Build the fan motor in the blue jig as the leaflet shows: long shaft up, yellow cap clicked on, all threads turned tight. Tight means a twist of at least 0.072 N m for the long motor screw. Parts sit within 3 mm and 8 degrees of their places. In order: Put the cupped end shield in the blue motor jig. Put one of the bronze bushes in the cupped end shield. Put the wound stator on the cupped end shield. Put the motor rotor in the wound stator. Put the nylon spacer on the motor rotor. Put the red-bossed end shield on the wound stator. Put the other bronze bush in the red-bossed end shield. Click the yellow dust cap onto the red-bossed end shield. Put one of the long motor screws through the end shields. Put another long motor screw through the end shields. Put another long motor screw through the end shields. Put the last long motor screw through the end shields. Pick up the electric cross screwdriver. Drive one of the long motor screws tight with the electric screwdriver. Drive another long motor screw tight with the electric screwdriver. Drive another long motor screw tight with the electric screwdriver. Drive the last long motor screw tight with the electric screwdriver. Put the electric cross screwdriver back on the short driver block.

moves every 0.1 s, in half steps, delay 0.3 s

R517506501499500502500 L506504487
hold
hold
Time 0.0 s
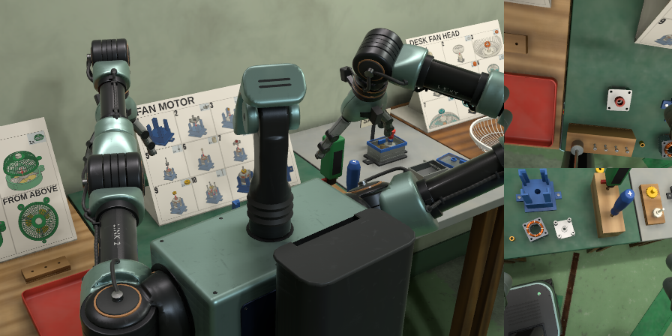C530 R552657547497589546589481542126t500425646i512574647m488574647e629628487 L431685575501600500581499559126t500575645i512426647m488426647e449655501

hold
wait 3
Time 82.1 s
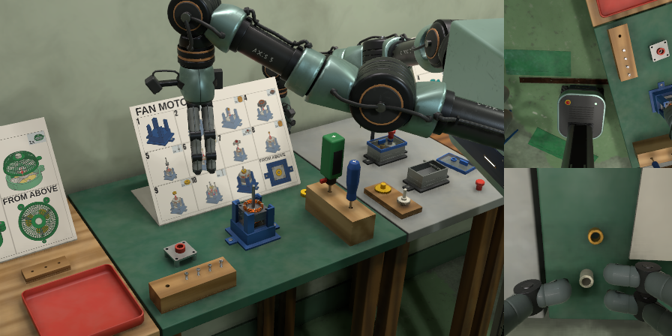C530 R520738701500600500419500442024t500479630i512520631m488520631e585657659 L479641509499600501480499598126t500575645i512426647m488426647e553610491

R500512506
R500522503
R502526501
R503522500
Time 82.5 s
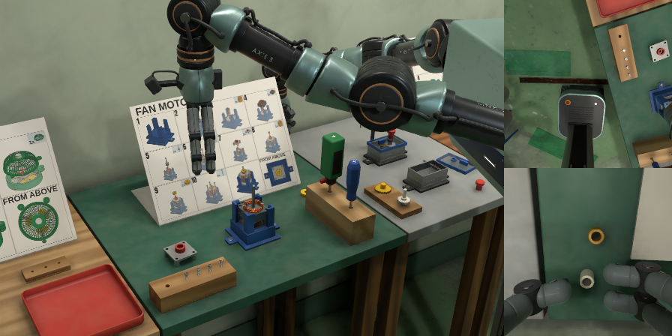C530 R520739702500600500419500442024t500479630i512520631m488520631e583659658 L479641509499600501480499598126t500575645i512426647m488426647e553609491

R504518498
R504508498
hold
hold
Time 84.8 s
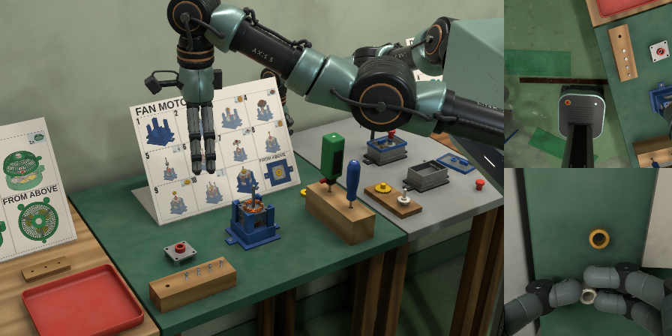C530 R519745703500600500419500442004t500487629i512505628m488512631e579661655 L479641509499600501480499598126t500575645i512426647m488426647e553609491

R504468495
R503478497
R503488497
hold
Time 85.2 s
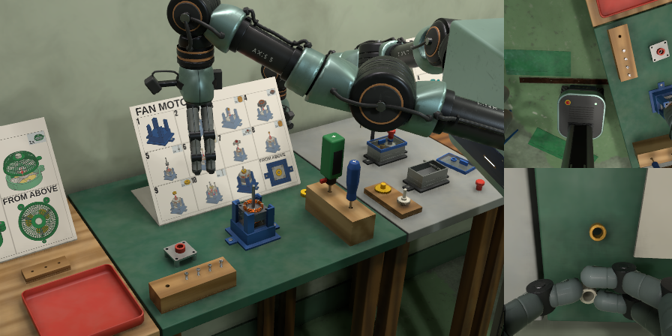C530 R519738703500600501419500442003t500487630i512503628m488511631e583658659 L479641509499600501480499598126t500575645i512426647m488426647e553609491

hold
hold
hold
hold
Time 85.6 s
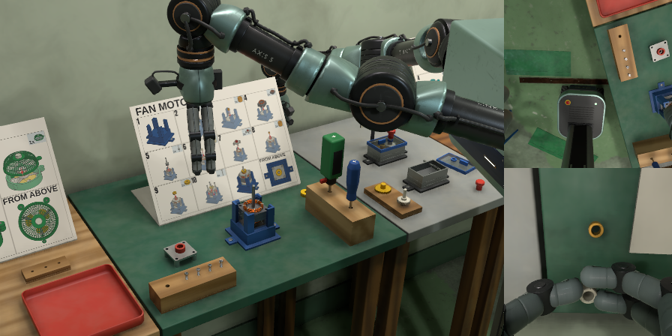C530 R519737703500600500419500442003t500487630i512503628m488511632e583657659 L479641509499600501480499598126t500575645i512426647m488426647e553609491

R507494498
R510492498
R511492499
hold
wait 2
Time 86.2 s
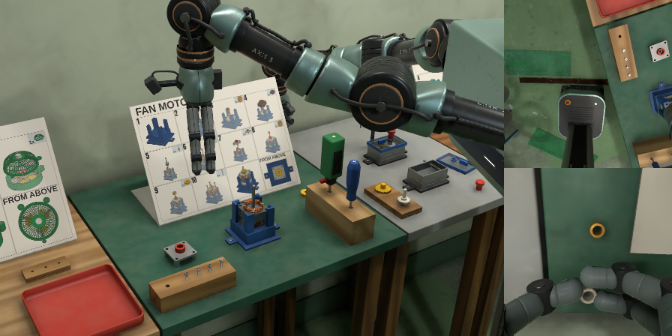C530 R520736703500600500419500442003t500487630i512503628m488511632e585656660 L479641509499600501480499598126t500575645i512426647m488426647e553609491

R503494497
R504486498e497494497 L507490498e500490500
R504474498e497480497 L507476498e500478500
R504460498e495466496 L507462498e500462500
R505450497e497458497 L508454496e503444500
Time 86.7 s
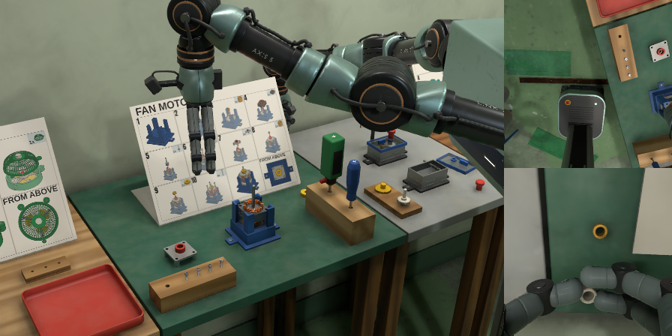C530 R520736703500600500419500442003t500487630i512503628m488511632e585655660 L479641509499600501480499598126t500575645i512426647m488426647e553609491

R505440497e500450503 L508444496e508420499
R505444497e500454503 L507446495e506426500
R505452497e497460497 L507454498e503448500
R503454497e495460496 L507456498e500454500
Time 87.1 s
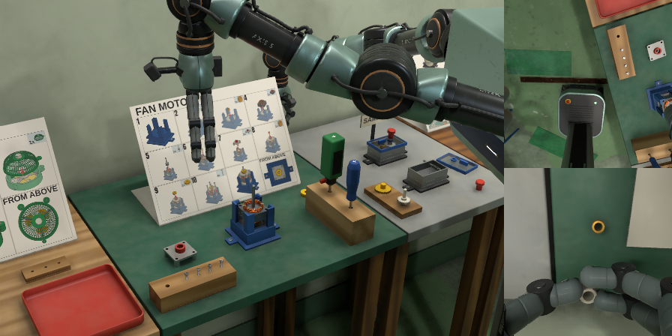C530 R520727703500600500419500442003t500487630i512503628m488511632e585646661 L479633509500600501480499598126t500575645i512426647m488426647e553597491

R503456497e494464495 L505460497e499462502
R503454497e495462496 L505456497e500458500
R505454497e497460497 L508456496e500456500
R505452497e497460497 L508454496e502456501
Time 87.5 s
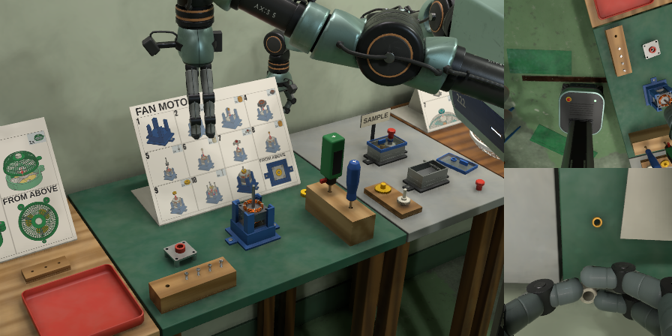C530 R520717703500600500419500442003t500487630i512503628m488511632e585637661 L479623509499600501480499598126t500575645i512426647m488426647e553587491

R505454497e495462496 L510458498e500458500
R503456497e494462495 L507458498e499458502
R503464497e489468491 L507466498e496480502
R504476498e491480492 L507478495e496494502
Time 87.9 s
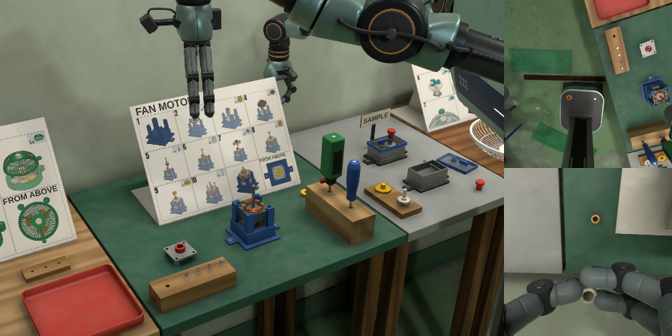C530 R520707703500600500419500442003t500487630i512503628m488511632e586627661 L479613509499600501480499598126t500575645i512426647m488426647e553579491

hold
hold
L508498499
hold
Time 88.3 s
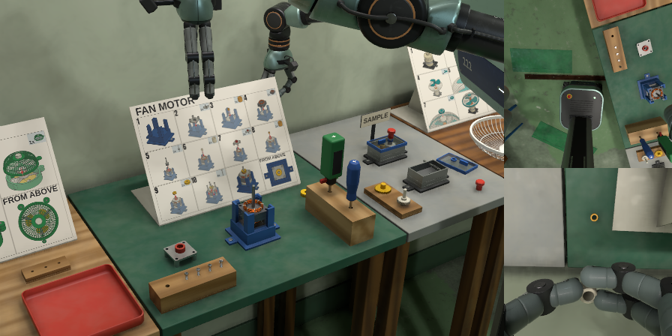C530 R520703703500600500419500442003t500487630i512503628m488511632e585623660 L479608509499600501480499598126t500575645i512426647m488426647e552576491

hold
R492482491
R479466485 L507498495
R461450475500502503500m500490495
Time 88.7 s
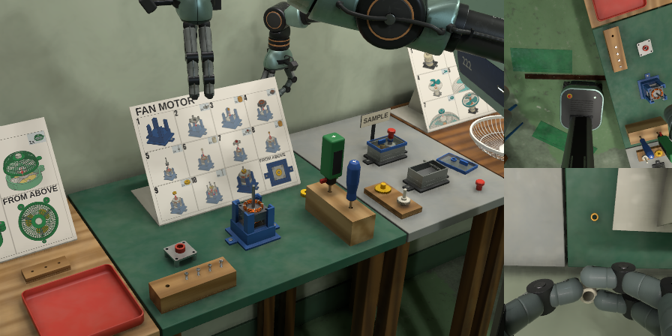C530 R520703703500600500419500442003t500487630i512503628m488511632e585623660 L479608509499600501480499598126t500575645i512426647m488426647e553576491

R449438467502502504500
R441430458503502505500
R436424451504500508500
R437426441504500511500
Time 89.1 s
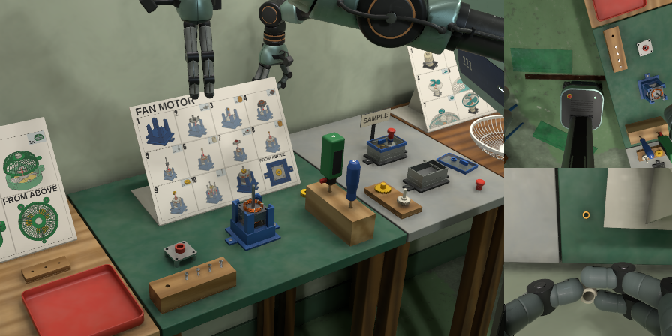C530 R514696700499600500418499442003t500487630i512503628m488511632e582621660 L479608509499600501480499598126t500575645i512426647m488426647e553576491

R439430433505502512500
R448440425507502516500
R452448415507502519500
R465464402507502519500
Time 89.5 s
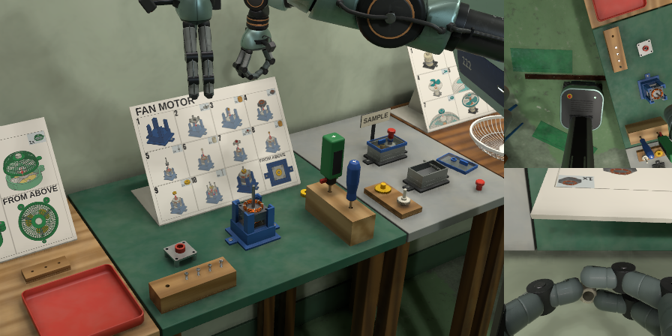C530 R500681690493600503418496443003t500487630i512503628m488511632e579620659 L478608509499600501480499598126t500575645i512426647m488426647e553576491

R477480391507502519500
R493500387507502516500
R505514389504502514500
R514526391502502510500
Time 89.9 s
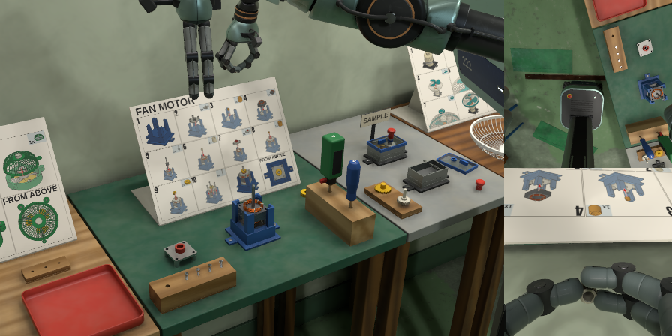C530 R490673671481598510418489444003t500487630i512503628m488511632e581621660 L478608509499600501480499598126t500575645i512426647m488426647e553576491

R520532396
R525540396497502500500
R527542400497502497500
R528546398495502493500
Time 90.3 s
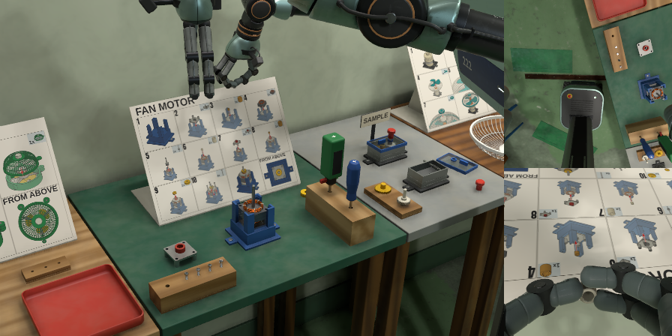C530 R490678646472595514418484445003t500487630i512503628m488511632e584631655 L479608509499600501480499598126t500575645i512426647m488426647e553576491

R527548400493502489500
R529550401493502486500
R527550403493500484500
R525550406491500479500
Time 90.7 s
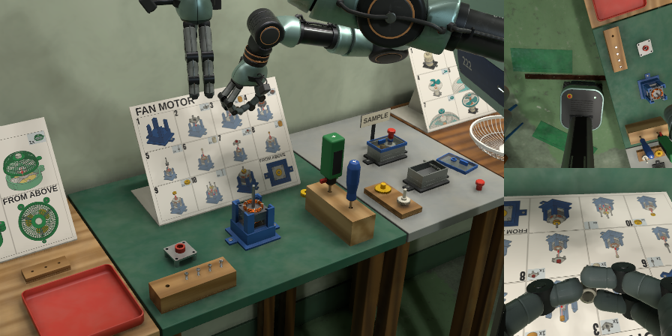C530 R495686628475596511417485446003t500487630i512503628m488511632e584648641 L479608509499600500480499598126t500575645i512426647m488426647e553576491

R522552409490502478500
R518548420491502479500
R515544436491500482500
R511536459495500488500
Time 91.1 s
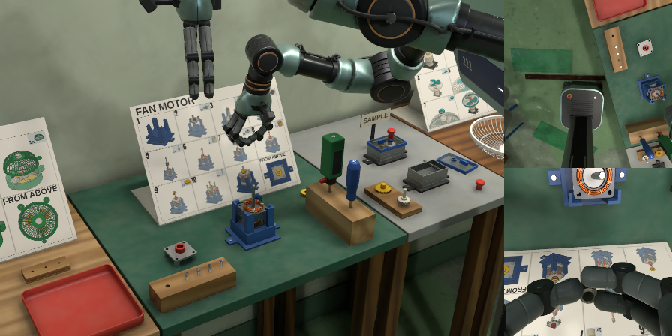C530 R500697608488599505415493447003t500487630i512503628m488511632e582660619 L479608509499600501480499598126t500575645i512426647m488426647e553576491

R506528481497500495500
R502514494498500499500
R504504498
hold
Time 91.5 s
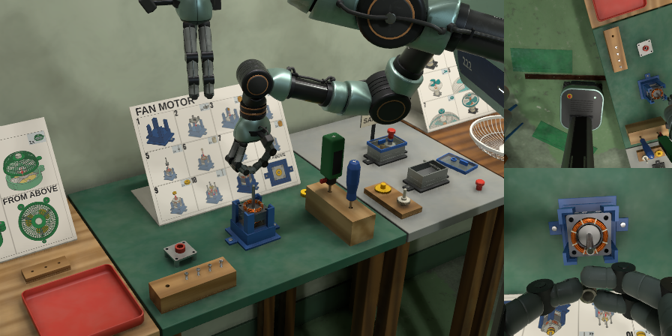C530 R502706596500600501414500448003t500487630i512503628m488511632e580663609 L478608509499600501480499598126t500575645i512426647m488426647e553576491

hold
hold
hold
R500498500
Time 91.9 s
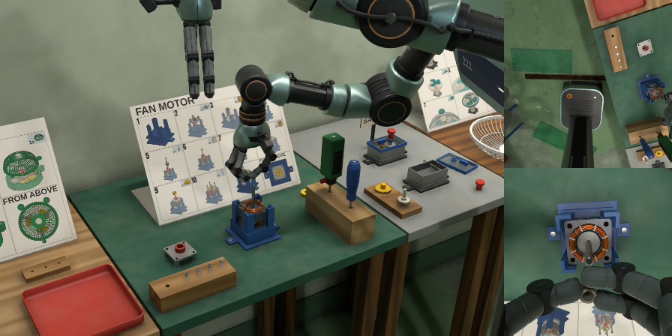C530 R502708596500600500415500448003t500487630i512503628m488511632e580663609 L479608509499600501480499598126t500575645i512426647m488426647e553576491

hold
hold
hold
R509498486
R515500476
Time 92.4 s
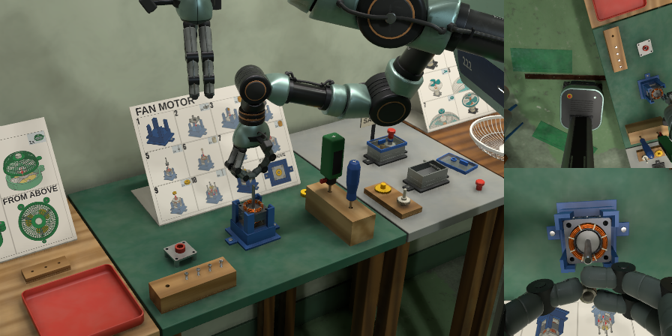C530 R502708596500600500415500448003t500487630i512503628m488511632e580663609 L479608509499600501480499598126t500575645i512426647m488426647e553576491

R515506476
R510510482
R505512491t500505498m500490494
R503512497
hold
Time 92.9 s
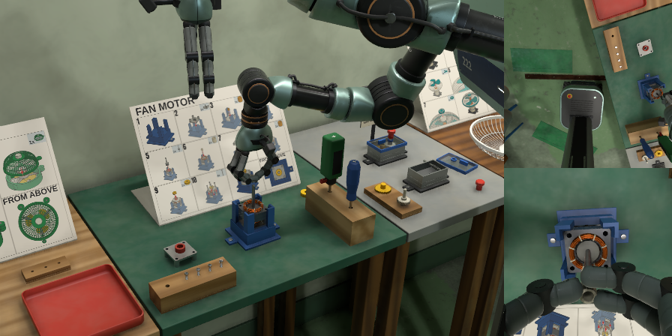C530 R504709592500600500414500448003t500487630i512503628m488511632e582664606 L479608509499600501480499598126t500575645i512426647m488426647e553576491

hold
R504498498
hold
hold
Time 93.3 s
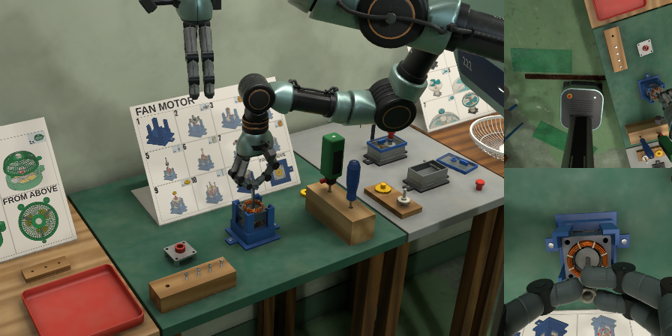C530 R504711592500600500415500448003t500487630i512503628m488511631e582665605 L479608509499600501480499598126t500575645i512426647m488426647e553576491

hold
R501510498
R501522498
R504532498
R504534498
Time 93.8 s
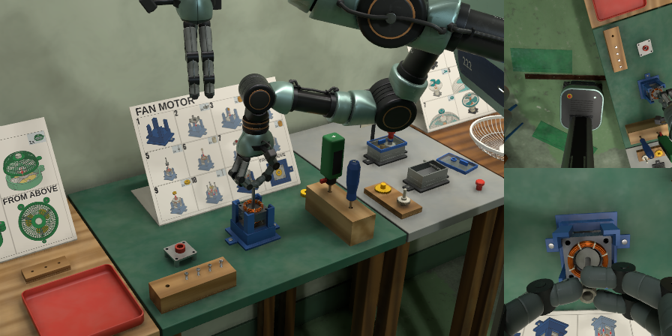C530 R504712592500600500415500448003t500487630i512503628m488511631e582665605 L479608509499600501480499598126t500575645i512426647m488426647e553576491

R503534500
R501530498
R501526498
R501518498
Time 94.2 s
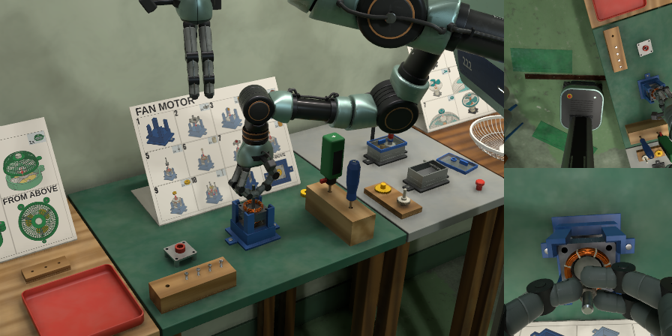C530 R504720592500600500414500448003t500487630i512503628m488511631e583665604 L479608509499600501480499598126t500575645i512426647m488426647e553576491

R504508498
hold
hold
hold
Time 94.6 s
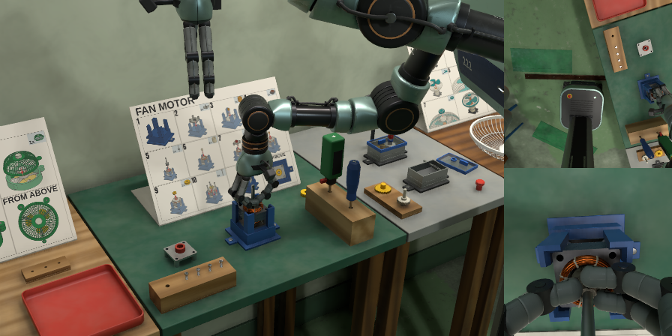C530 R504724592500600500415500448003t500487630i512503628m488511631e583666603 L479608509499600501480499598126t500575645i512426647m488426647e553576491

Rt500503499m500495497
Rt500499500m500499500
R501496498t500498500i500502500m500502500
Rt500497500i500503500m500503500
Rt500496500i500505500m500504500
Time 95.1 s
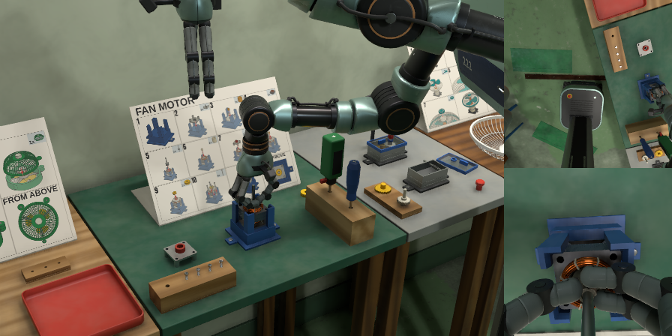C530 R504724592500600500414500448003t500487630i512503628m488511632e583666603 L479608509499600501480499598126t500575645i512426647m488426647e553576491

Rt500493500i500512501m500507500
Rt500487499i500516501m500514499
Rt500490499i500516502m500511499
Ri500512501
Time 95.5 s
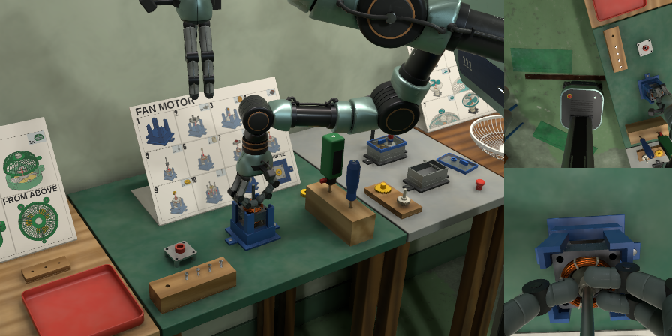C530 R504724591500600500414500448016t500481630i512511629m488517632e583666603 L479608509499600501480499598126t500575645i512426647m488426647e553576491

Ri500507501
hold
hold
Rt500501500
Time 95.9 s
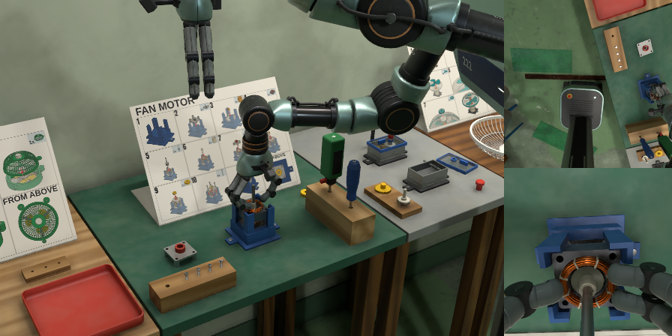C530 R504724591500600500414500448036t500472629i512524630m488526631e583666603 L479608509499600501480499598126t500575645i512426647m488426647e553576491

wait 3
R503496500
R503494500
R501492498
R501488498
R501482498
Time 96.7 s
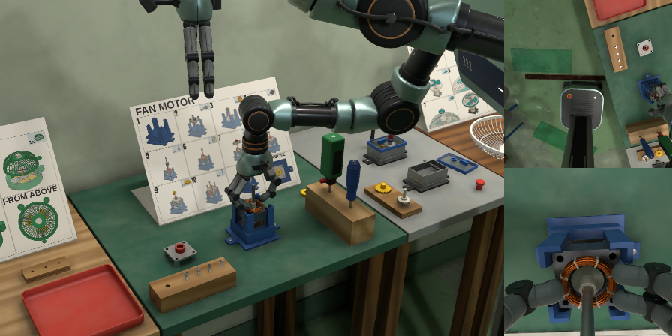C530 R504724592500600500415500448036t500473629i512526630m488526631e583666603 L479608509499600501480499598126t500575645i512426647m488426647e553576491

R504474498
R504464498
R503454500
R501448498
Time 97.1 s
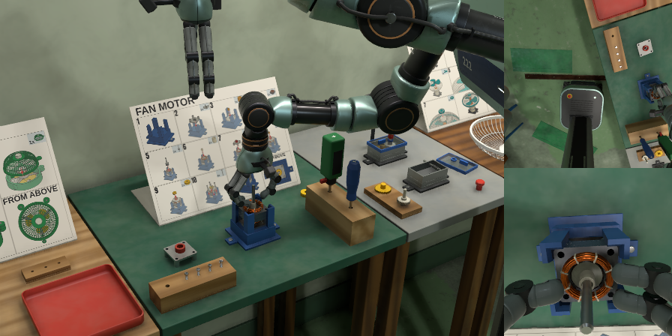C530 R504721592500600500414500448036t500473629i512526630m488526631e583665604 L479608509499600501480499598126t500575645i512426647m488426647e553576491

R501446498
R492450494500500503500
R476452488499498510500
R454460477500496513500
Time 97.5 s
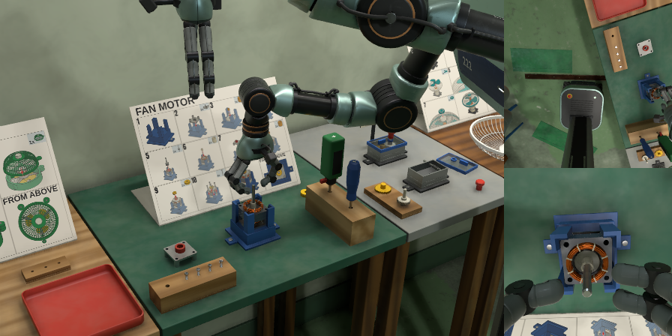C530 R504711592499600500415500448036t500473629i512526630m488526631e582665605 L479608509499600501480499598126t500575645i512426647m488426647e553576491

R431470467499494507500
R416476457500492500500
R408478451501492496500
R411476448502494494500
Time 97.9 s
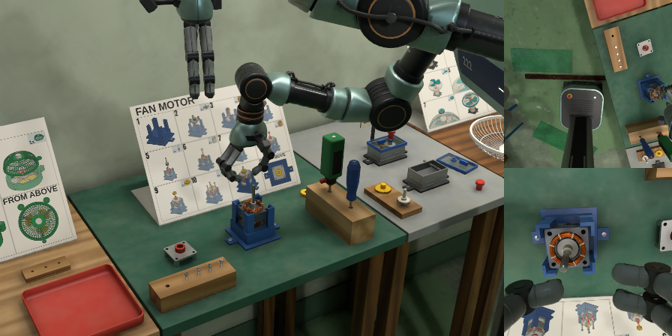C530 R494703588493600499416494446036t500473629i512526630m488526631e575663601 L479608509499600500480499598126t500575645i512426647m488426647e553576491

R416470447502496494500
R423468448501498496500
R434470454
R449474465500500500500
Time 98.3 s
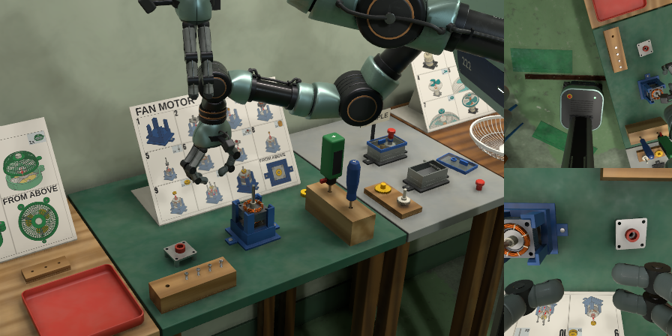C530 R475699578498600500418499442036t500473629i512526630m488526631e555651589 L478608509499600501480499598126t500575645i512426647m488426647e553576491

R467480477500498500500
R482486484
hold
hold
